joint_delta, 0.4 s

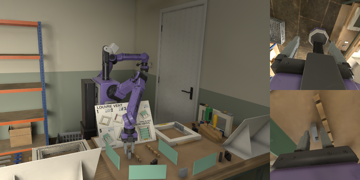R joints 150 46 -97 98 64 -59 -14, -5 -694 66, 0 0 -100, 98 -19 0, 34. L joints 152 20 39 76 4 -111 65, 523 181 371, 0 0 -100, 0 -100 0, 94. Torso joints 748. Base. Camera -461 -1753 708, 41 89 -22, 91 -41 3

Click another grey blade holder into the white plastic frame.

R502483492505497484505466 B500500500
